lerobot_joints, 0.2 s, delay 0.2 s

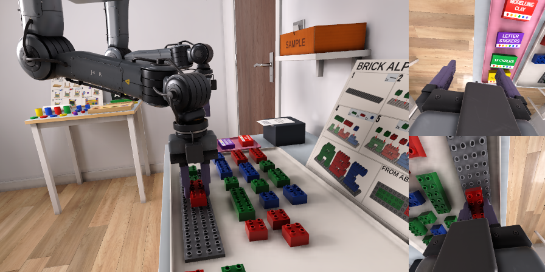R joints -18 -9 15 100 23 -80 44, 288 -326 800, 0 0 -100, -99 -12 0, 30. L joints -15 6 -21 110 3 -94 19, 319 141 880, 0 0 -100, 0 -100 0, 94. Torso joints 586. Base. Camera 323 -821 1062, -2 96 -28, 100 0 -7
{"right_j1.pos": -17.7, "right_j2.pos": -8.9, "right_j3.pos": 15.0, "right_j4.pos": 100.1, "right_j5.pos": 22.8, "right_j6.pos": -79.9, "right_j7.pos": 43.5, "right_grip.pos": 32, "left_j1.pos": -14.8, "left_j2.pos": 6.0, "left_j3.pos": -21.0, "left_j4.pos": 110.2, "left_j5.pos": 3.0, "left_j6.pos": -94.2, "left_j7.pos": 18.8, "left_grip.pos": 100, "t1.pos": 585.6, "forward.pos": 0.0, "left.pos": 0.0, "turn_left.pos": 0.0}

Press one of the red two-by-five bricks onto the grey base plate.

{"right_j1.pos": -18.6, "right_j2.pos": -9.2, "right_j3.pos": 15.4, "right_j4.pos": 100.0, "right_j5.pos": 20.5, "right_j6.pos": -79.1, "right_j7.pos": 45.4, "right_grip.pos": 17, "left_j1.pos": -14.9, "left_j2.pos": 6.1, "left_j3.pos": -21.0, "left_j4.pos": 110.1, "left_j5.pos": 3.0, "left_j6.pos": -94.1, "left_j7.pos": 18.8, "left_grip.pos": 100, "t1.pos": 586.3, "forward.pos": 0.1, "left.pos": 0.2, "turn_left.pos": 0.0}
